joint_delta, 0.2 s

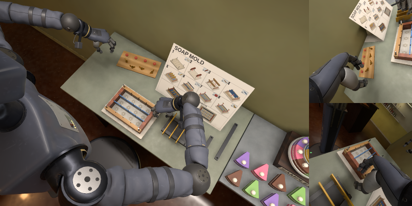R joints 59 37 -82 84 -75 74 91, 445 -123 108, -2 0 -100, -61 79 1, 32, tips 15 23 124, 24 70 125, 6 70 125, -10 40 66, -21 39 59. L joints 41 82 -62 123 62 -40 17, 441 300 202, 0 0 -100, -87 50 0, 37, tips 15 -21 125, 23 -72 126, 6 -73 125, -10 -40 66, -21 -39 60. Torso joints 879. Base. Camera 200 -334 1054, 25 28 -93, 75 -66 1

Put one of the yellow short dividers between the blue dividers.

R466560519516495411569499t500500500i500500500m500500500r500500500l500500500 L500500500500500500500499t500500500i500500500m500500500l499500499 B500500500
